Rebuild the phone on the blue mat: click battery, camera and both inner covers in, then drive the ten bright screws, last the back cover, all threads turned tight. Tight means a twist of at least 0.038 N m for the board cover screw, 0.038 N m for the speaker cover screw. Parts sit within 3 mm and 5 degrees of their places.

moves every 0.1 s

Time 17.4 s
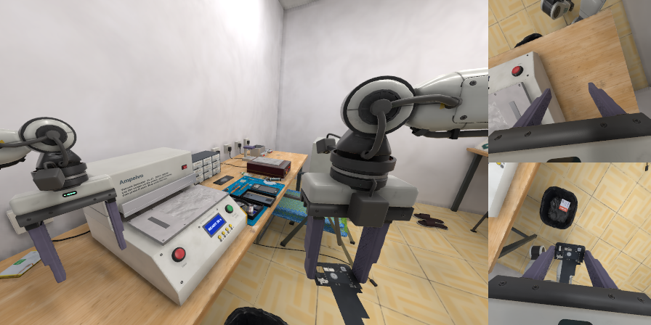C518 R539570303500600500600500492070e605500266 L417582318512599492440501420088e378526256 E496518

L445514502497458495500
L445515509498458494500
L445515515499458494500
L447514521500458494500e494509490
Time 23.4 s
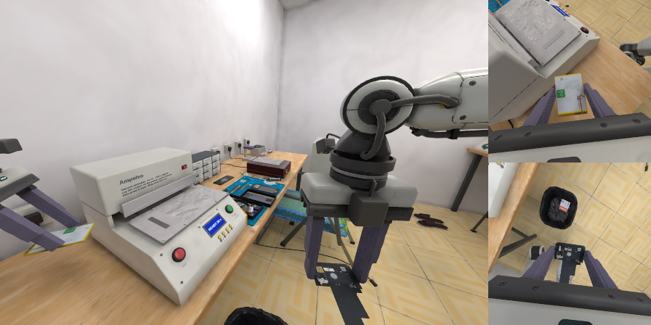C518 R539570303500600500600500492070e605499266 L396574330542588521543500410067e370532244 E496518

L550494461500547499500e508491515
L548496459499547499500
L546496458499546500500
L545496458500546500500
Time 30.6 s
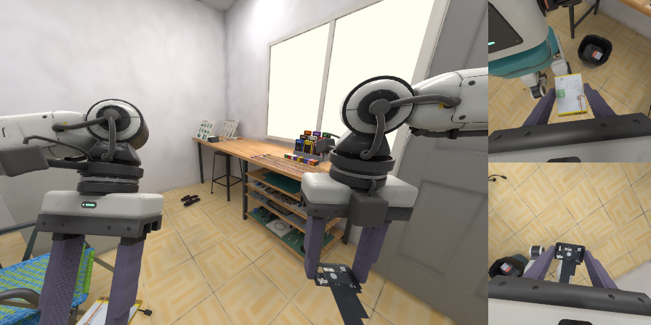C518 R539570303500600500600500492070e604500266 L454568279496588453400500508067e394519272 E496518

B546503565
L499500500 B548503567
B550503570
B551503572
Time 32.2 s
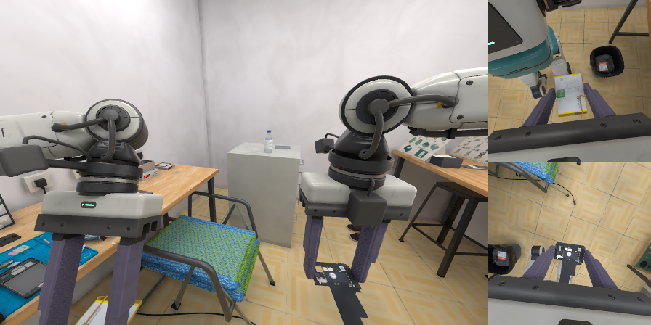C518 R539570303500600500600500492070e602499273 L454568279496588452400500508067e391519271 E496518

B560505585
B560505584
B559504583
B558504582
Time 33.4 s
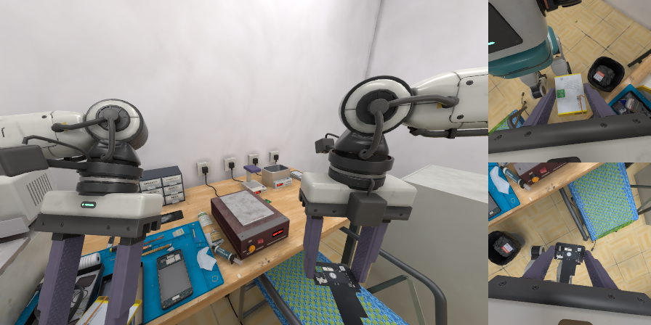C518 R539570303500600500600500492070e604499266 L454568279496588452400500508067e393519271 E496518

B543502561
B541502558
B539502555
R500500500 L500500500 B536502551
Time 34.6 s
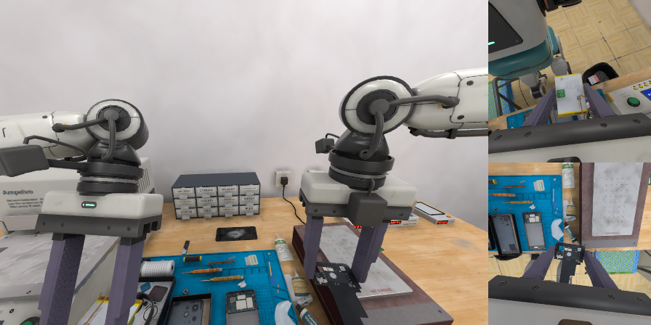C518 R539570303500600500600500492070e604499266 L454569279496588452400500508067e394519271 E496518

L501500500 B510500514
B507500509
B504500505
hold
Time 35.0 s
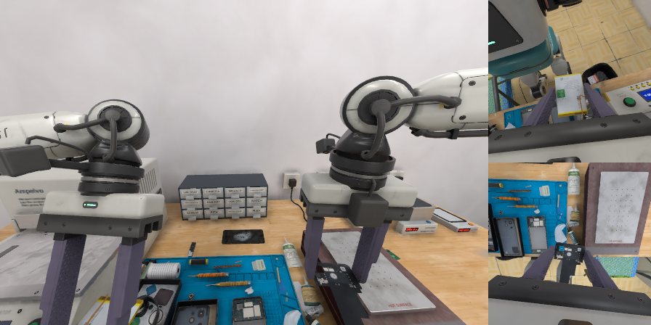C518 R539570303500600500600500492070e605500266 L455569279496588452400500508067e394519272 E496518

hold
hold
hold
hold
E500509
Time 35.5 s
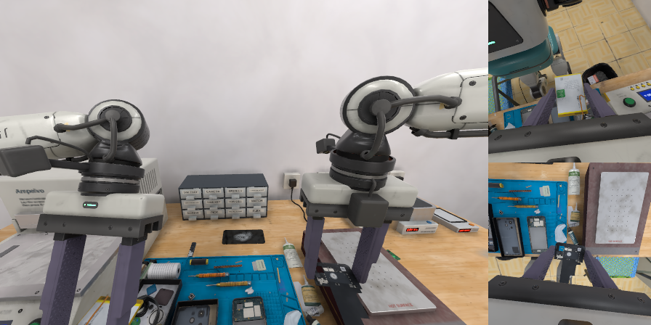C518 R539570303500600500600500492070e605500266 L455569279496588452400500508067e394519272 E496518

E498532
E497562
E495587
E495593
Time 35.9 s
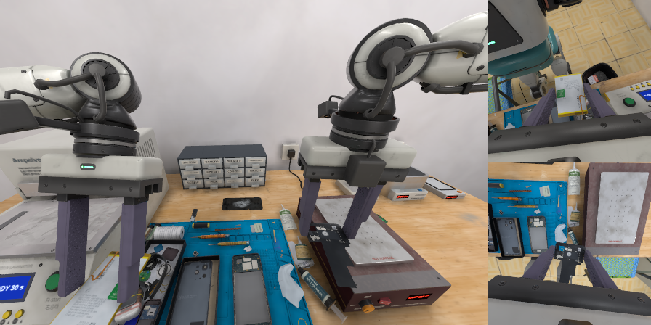C530 R538565303500600500600500493070e604495268 L454564278497588452400500507067e393514270 E496530

E496577
E498547
hold
hold
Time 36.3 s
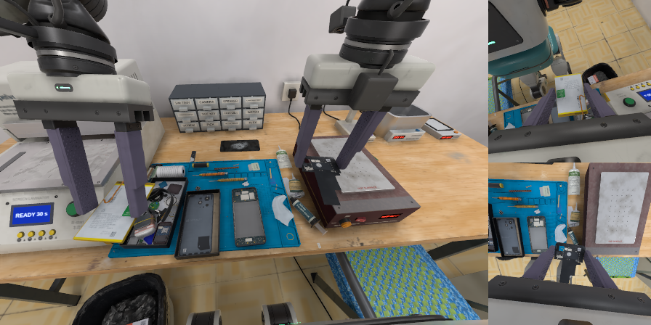C545 R537560305500600500600500495070e604489271 L453558279497588452400500506067e393509270 E495545

hold
hold
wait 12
L519513507500498500500
L538527514500496500500
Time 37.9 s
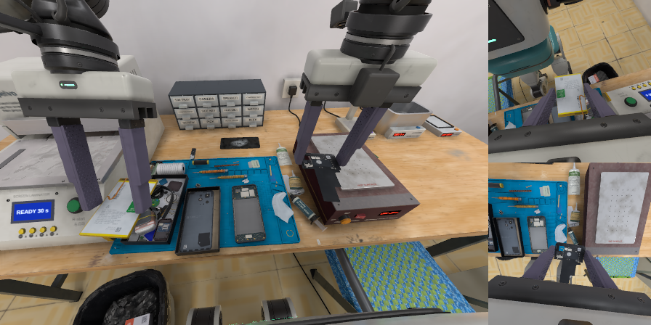C546 R537560305500600500600500495070e604489271 L457560280498588453400500504067e395509273 E495546

L545533517500496500500e531507527
L544533517500496500500e533507525
L543532516500496500500e535510524
L544532516501495499500e534514522
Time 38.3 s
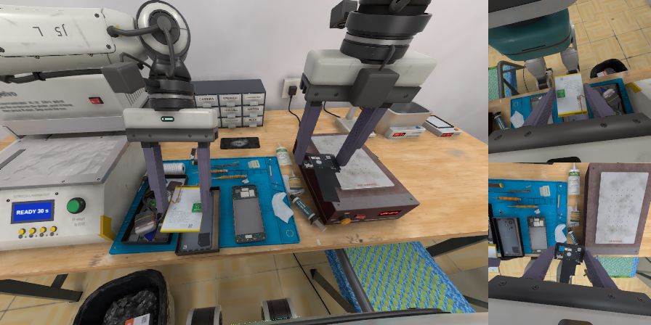C546 R537560305500600500600500495070e604489271 L476575287500587452400499498067e410513284 E495546

L544532516501495499500e535515520
L543532517501496499500e537516518
L543532517501496499500e539519516
L541532515501496500500e537519512
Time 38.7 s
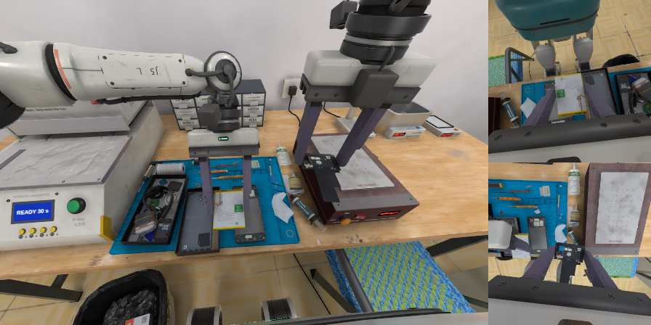C546 R537560305500600500600500495070e604489271 L495589295504588452400500492067e426520292 E495546

L528528510501497500500e526517508
L514522506501498499500e512512504
L505515503e504507502
L502508501
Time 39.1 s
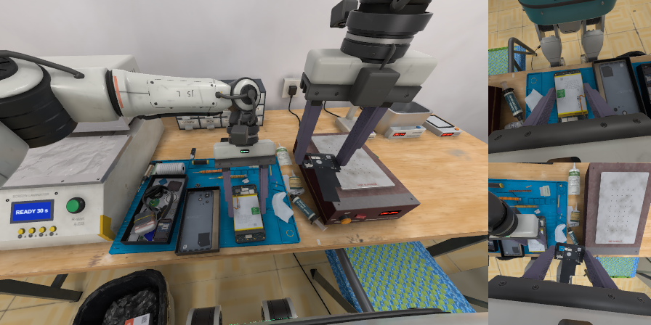C546 R537560305500600500600500495070e604489271 L503598298505588452401500489067e434526295 E495546

L501504500
hold
hold
hold
L500504501500500500490
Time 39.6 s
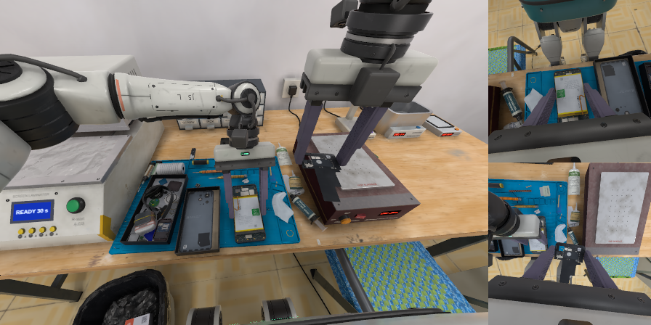C546 R537560305500600500600500495070e604489271 L503600298506588453401500489067e434526295 E495546

L499509501500500500490
L500509501500500500490
L500506501
hold
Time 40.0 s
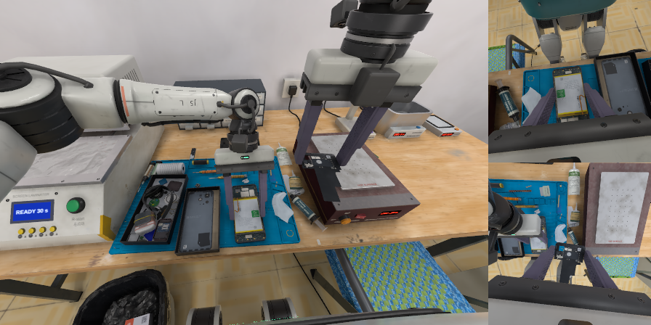C546 R537560305500600500600500495070e604489271 L503603298506588453401500489067e434528295 E495546

L500502500
hold
L500501500500500500510
L500501500500500500506
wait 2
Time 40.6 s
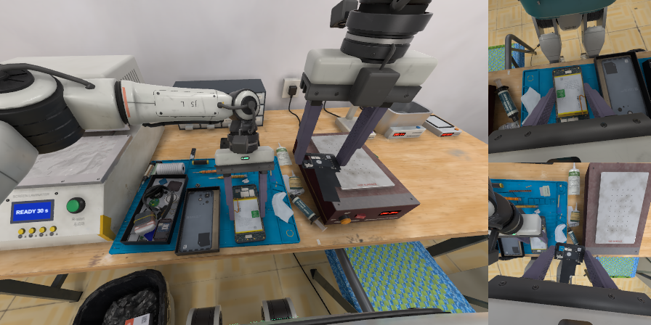C546 R537560305500600500600500495070e604489271 L503603298505588453401500489067e434528295 E495546

hold
hold
L500500500500500500490
L500498500505500500490
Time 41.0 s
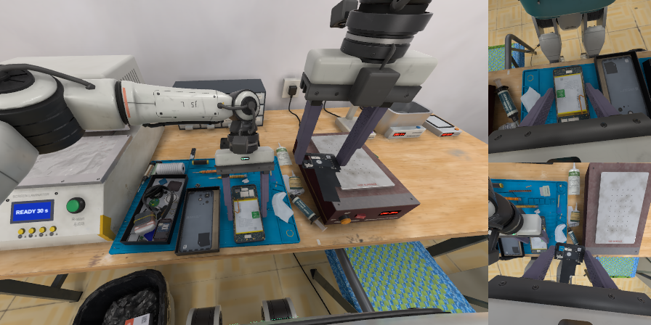C546 R537560305500600500600500495070e604489271 L503603298505588453401500489075e434529295 E495546

L500496501511500501490
L500497503519500502490
L500501504525499503460
L500501504524500502460e499466490
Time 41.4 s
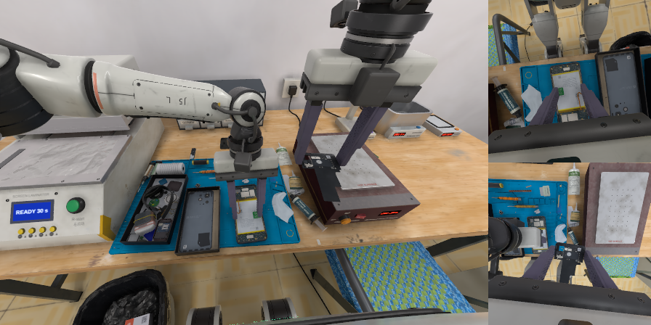C546 R537560305500600500600500495070e604489271 L503603299503598478401500489041e431518293 E495546

L500500503519500502475
L500500502511500501500
hold
hold
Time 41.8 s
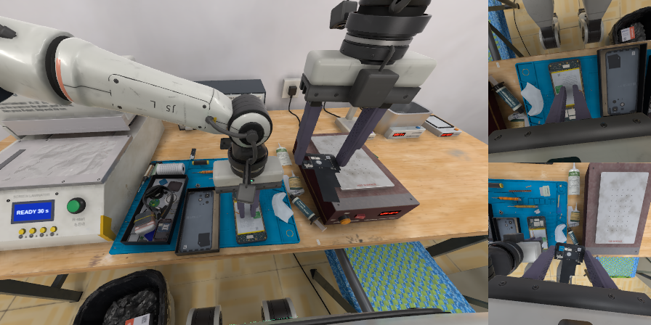C546 R537560305500600500600500495070e604489271 L503603300501600497401501489016e432511290 E495546

hold
L500502500500500500484
L501504500
L500506499
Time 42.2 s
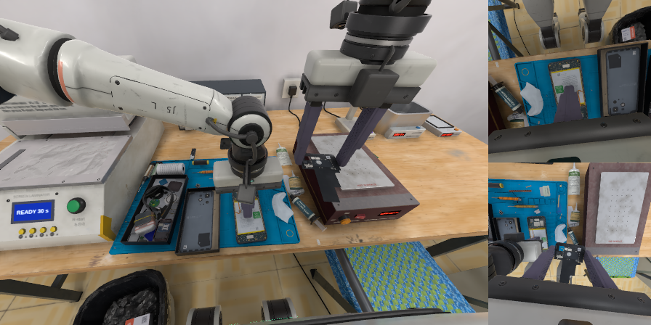C546 R537560305500600500600500495070e604489271 L503604300501600497401501489000e433511290 E495546

L499506499
L500504500
L500503501
L499503501
hold
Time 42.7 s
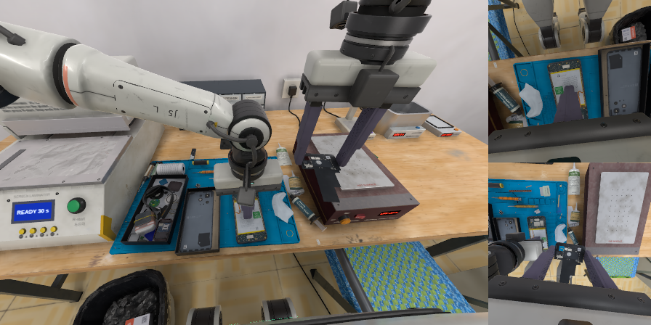C546 R537560305500600500600500495070e604489271 L503605300501600497401501489000e433512291 E495546

L498503500
L499503499
L499503498
L500503498
